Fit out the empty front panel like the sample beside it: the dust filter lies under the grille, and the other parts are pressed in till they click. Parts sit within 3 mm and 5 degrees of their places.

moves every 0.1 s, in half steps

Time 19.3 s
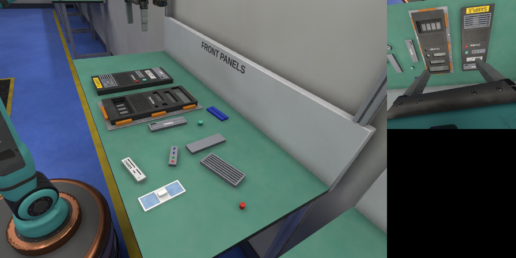C537 R451561480500600500440500580110

R499498497500500500460
R500502489500500500460
R505510476500500500460
R512524449500500500460
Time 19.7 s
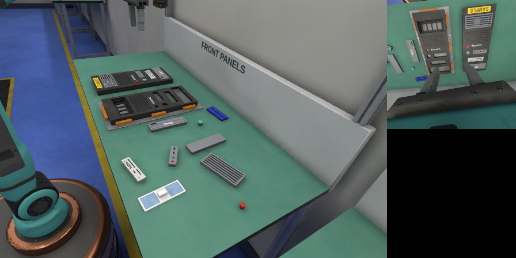C537 R451562478500600500440500580047

R521538420500502500477
R528550395
R534556380
R535558372
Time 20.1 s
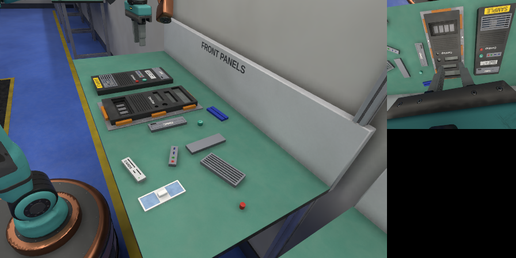C537 R456571461500600500440500580034

R535558370
R535558370501502498500
R535558370
R537560371498502499500
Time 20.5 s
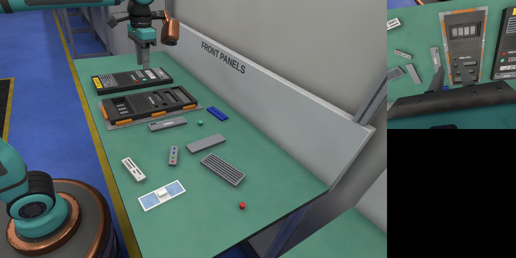C537 R463583434499600501441499581034

R537558371
R537560371
R535558370499502497500
R535558370
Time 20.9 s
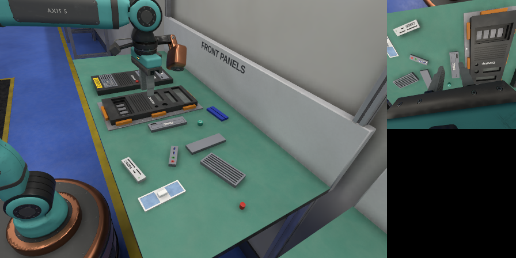C537 R470595410499600501442499581034

R535558370
R537560371
R537560371498502499500
R535560370
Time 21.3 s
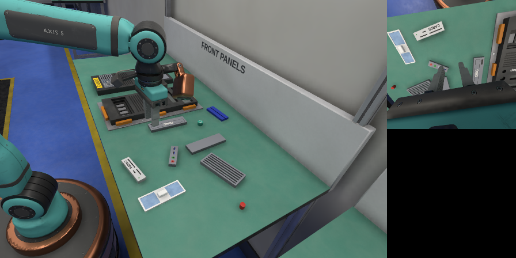C537 R476605389500600501443499582034

R536560368
R536560368
R537560371496502498500
R536558374
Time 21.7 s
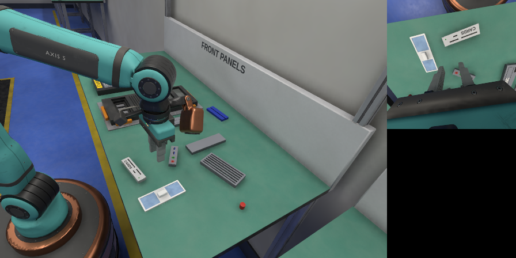C537 R483617365500600501443499582034

R533556382
R526546403
R519532432498500499500
R511516461
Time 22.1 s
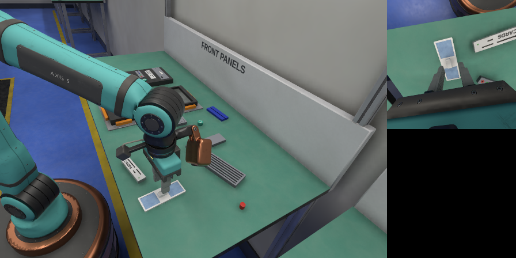C537 R488626345500600501444499583034

R504506484
hold
hold
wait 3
R496494500
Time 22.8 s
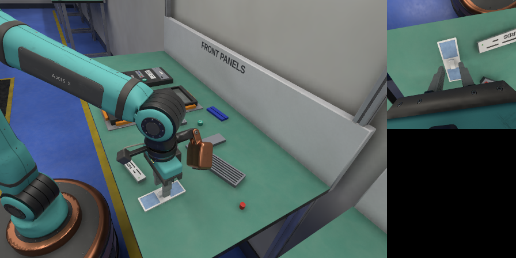C537 R489627344500600500444500583034

hold
hold
hold
R497500501
R499510502
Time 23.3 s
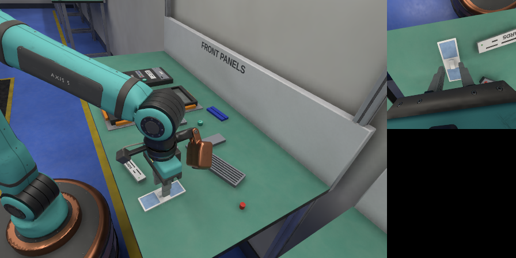C537 R489627344500600500444500583034

R498522504
R499530502
R497530501
R497520501
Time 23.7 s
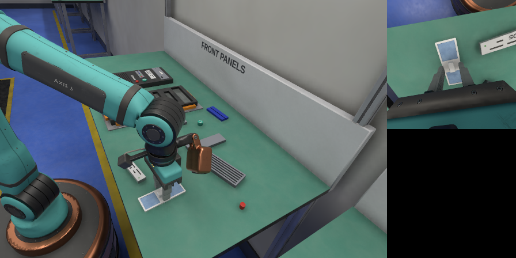C537 R489632345500600500444500583034

hold
hold
R498496499500500500475
hold
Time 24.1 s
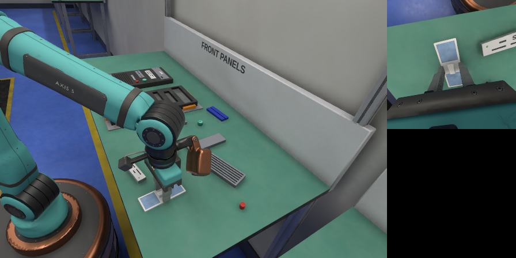C537 R489633345500600500444500583034

hold
hold
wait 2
R493480506500504500500
R490458515500508500500
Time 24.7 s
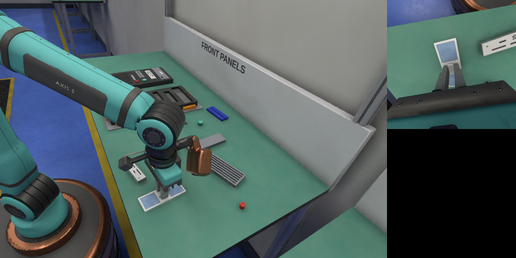C537 R489633345500600500444500583013

R478430539498518499500
R463418565498532499500
R448430597496546498500
R436452616496556500500
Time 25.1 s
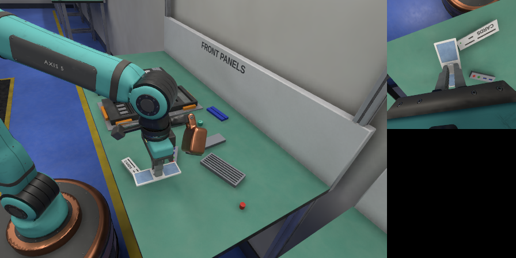C537 R483619356500600498461502592013

R430476629495562502500
R428490630497564503500
R429498633497564501500
R427500632497564503500
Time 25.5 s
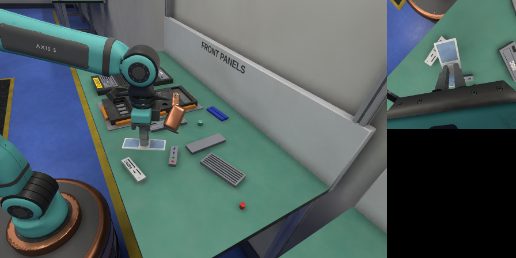C537 R471617380498600495501505600013

R427500632497564503500
R429500633498566504500
R428498635498566504500
R428498635500564506500
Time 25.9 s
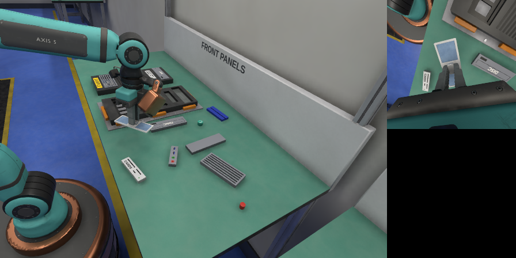C537 R457616405495600493542508590013

R428500635500564506500
R429502633502564505500
R431514627501562503500
R438526615503556503500
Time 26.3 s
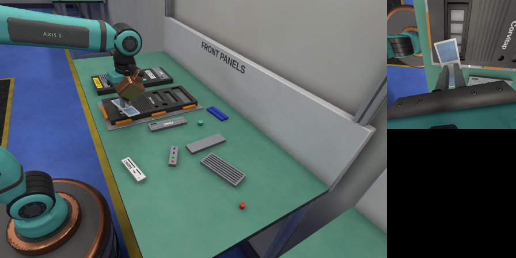C537 R446617427491599495571510570013

R453534589503542503500
R470532559503528503500
R484520530502514501500
hold
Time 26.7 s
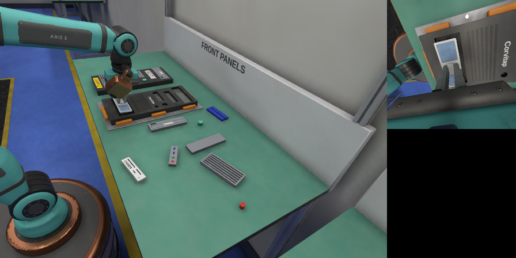C537 R438623443489599499587511549013

hold
hold
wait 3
R501500498
hold
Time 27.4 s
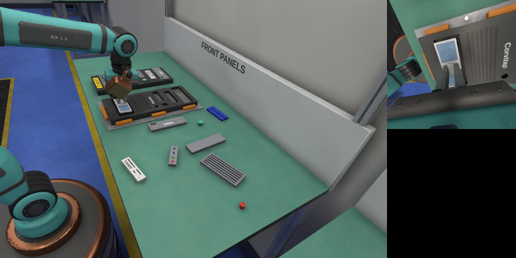C537 R438623443489599499587510549013

hold
hold
R496508498
R496518500
R496520500
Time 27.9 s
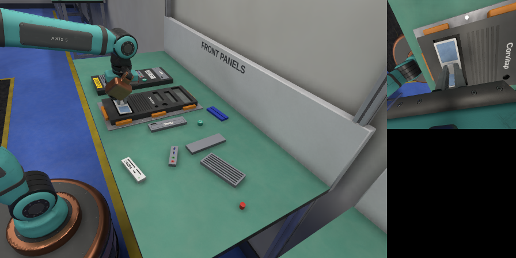C537 R438625443489599499587510549013

R498516499
R501510498
R503508497
R503508499501500492500
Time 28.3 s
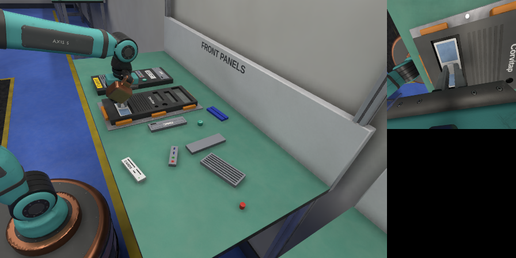C537 R438628443489599499587510549013

R501510498502500486500
R498510499503500482500
R498510499502500486510
R498508499502500490508
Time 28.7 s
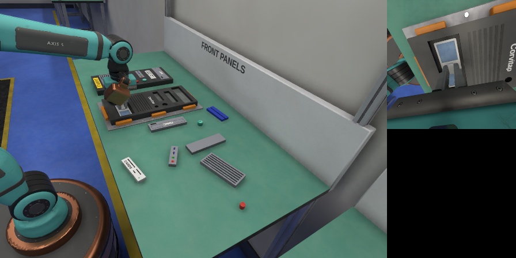C537 R438630443497600500587503549013

hold
hold
hold
hold
R498480499
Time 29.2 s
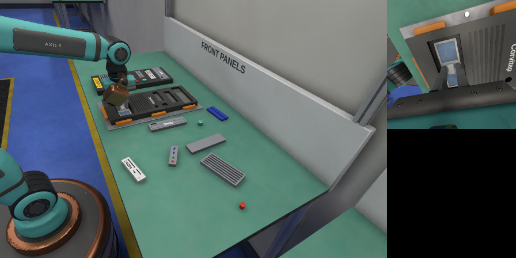C537 R438631443500600500587500549021

R499462497
R506444491500498500500
R518440483
R547456465500496500500
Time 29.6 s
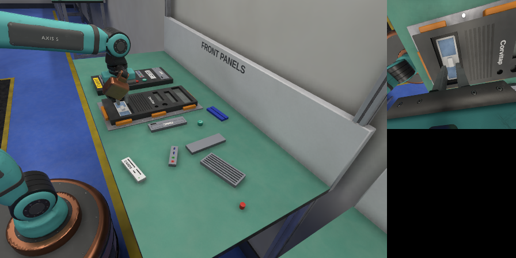C537 R440622442500600501587500550021

R573478443500494500540
R600494424500490500540
R614498410498488499540
R621500404498488499521
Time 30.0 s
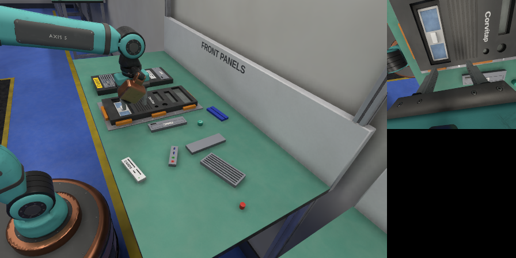C537 R456620429500600501584500554076

R624500401498488499500
R624500401499488497500
R624500401499488497500
R623498403499488497500
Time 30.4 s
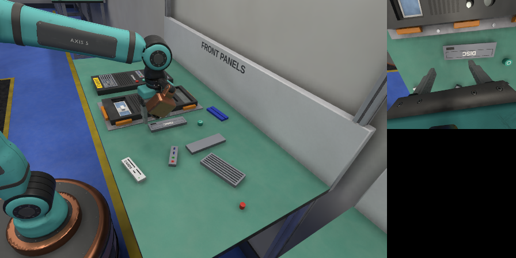C537 R479620411499600501579500561078

R625500404498488499500
R626500402498488499500
R624500401498488499500
R623500403499488497500
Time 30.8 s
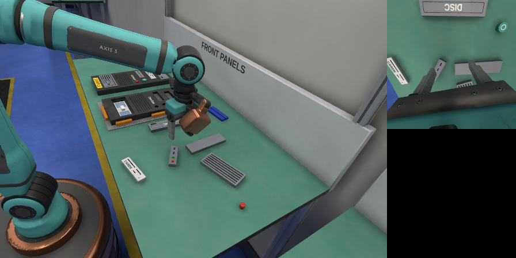C537 R500620396499600501575500566078

R623502405499488497500
R617512409497488497500
R605522417496488498500
R579528437498492499500
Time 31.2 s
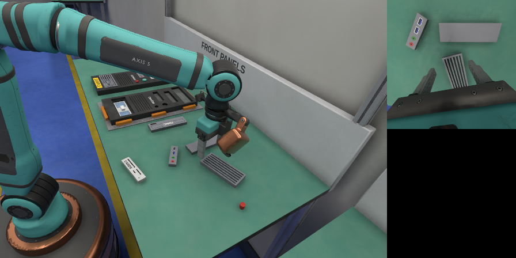C537 R525622376499600501569500573078

R553528459499494497500
R525518480
hold
hold
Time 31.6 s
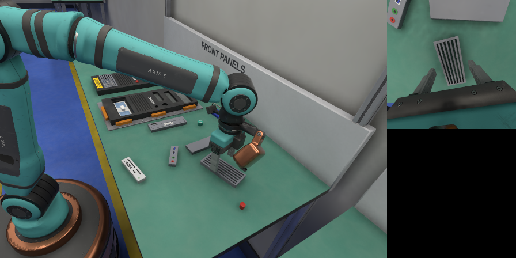C537 R532626371500600500567500574078

R497496501500500500500
hold
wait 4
R496496500
hold
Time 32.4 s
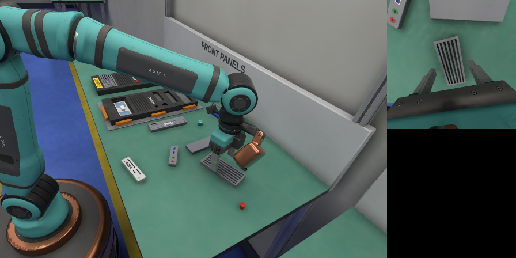C537 R532626371500600500567500574078

hold
hold
R499514502
R499530502
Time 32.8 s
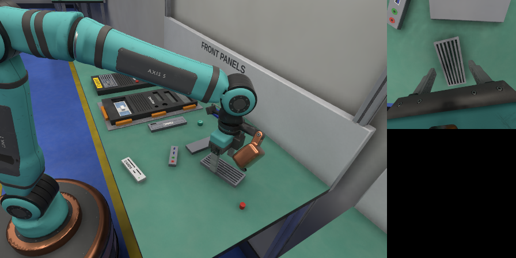C537 R532627371500600500567500574078

R499534502
R497524501
hold
R497502501
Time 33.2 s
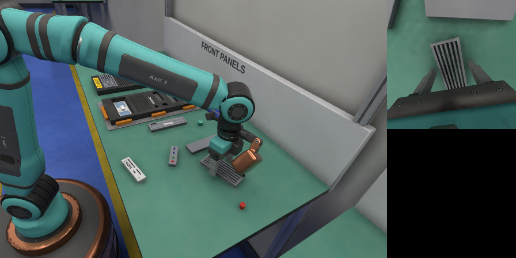C537 R532632371500600500567500574078

hold
R497498501500502500460
R498498499500502500460
R498496499500500500460
R498496499500500500460
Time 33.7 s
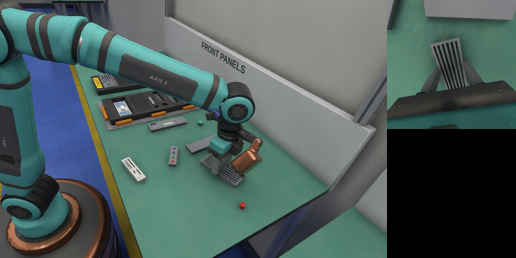C537 R532632371500600500567500574057

R497496501500500500490
R497498501500500500490
R497498501500500500490
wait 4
R485478509
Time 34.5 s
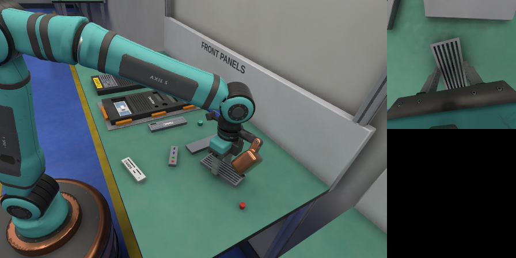C537 R532632371499600500567500574057

R470458520501502498500
R442430541501506498500
R417420561500508500500
R398434577500510500500
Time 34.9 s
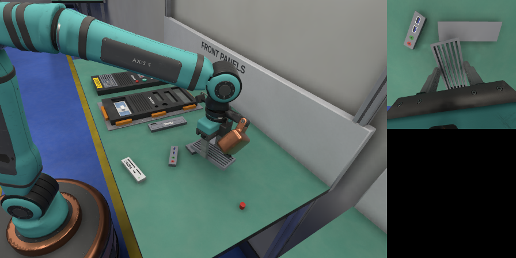C537 R523622378500600500570499572057

R389460582500510500500
R386482585500510500500
R385492587501510503500
R382498588501512503500
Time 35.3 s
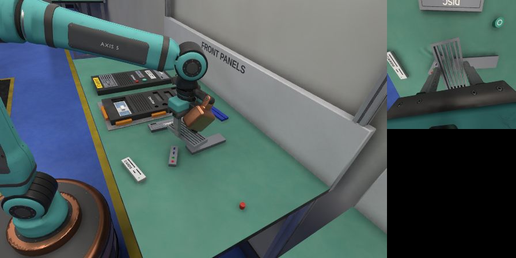C537 R500617396500600500575500566057

R382498588502512501500
R382498588502512501500
R382498588502510501500
R382500588501510503500
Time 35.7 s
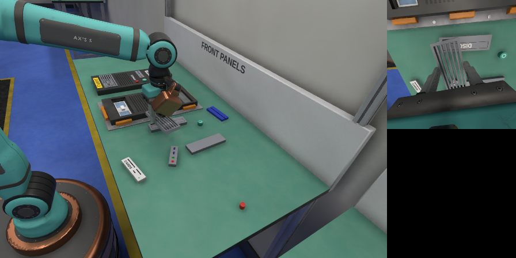C537 R478617413501600500580500560057

R382498588502510501500
R385498587502512501500
R385498587502512501500
R385500587501512503500
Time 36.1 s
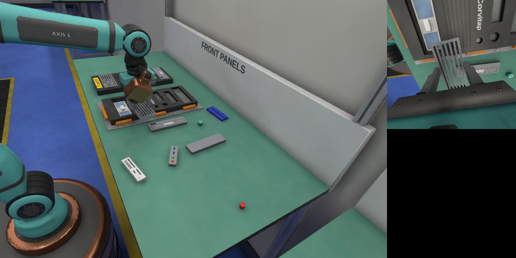C537 R457617429501600500584499554057

R387502586501510503500
R400512576501508503500
R417524561502508501500
R445532540
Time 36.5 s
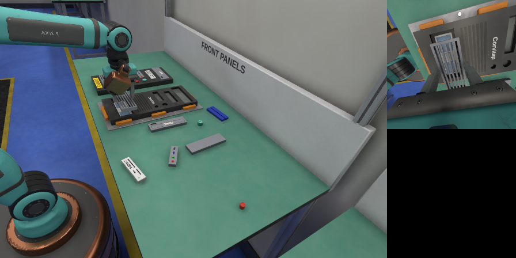C537 R440620442501600500587499549057

R469530522
R487520510
hold
hold
